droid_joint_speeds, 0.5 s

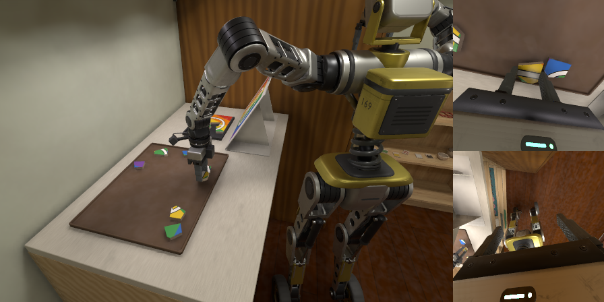R joints 109 34 -65 110 -60 116 -93, 320 -118 1258, 0 0 -100, 0 -100 0, 110. L joints 56 138 -114 115 -82 37 40, 13 547 911, 0 0 -100, 95 -31 0, 44. Torso joints 485. Base. Camera -667 501 1441, 84 -5 -54, -6 -100 0

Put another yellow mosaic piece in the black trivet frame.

[0.01, 0.00, 0.00, 0.00, 0.01, 0.00, 0.00, 0.00, -0.09, -0.48, 0.55, 0.05, -0.22, 0.31, -0.07, 0.67, -0.002, 0.000, 0.000, 0.000]
